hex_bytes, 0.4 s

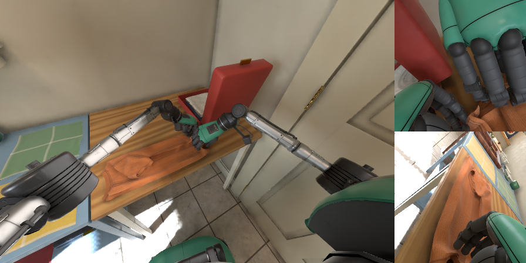R 47 465 365, -15 97 20, -92 -6 -39, 28, tips 15 25 125, 21 68 125, 4 68 125, -12 69 122, -28 71 110. L -15 479 443, 2 100 1, -87 2 -50, 0, tips 16 -43 122, 22 -58 125, 4 -57 124, -13 -52 122, -27 -54 110. Base. Head -17 38. Camera 1281, 3 71 70, 100 -4 0

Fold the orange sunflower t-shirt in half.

7F67C67F27D48117EE9D37FE7CC80080183780080082C80280083C801802834801800800800800800800FFF800800800800800800800800800800800800800800800800800800800800
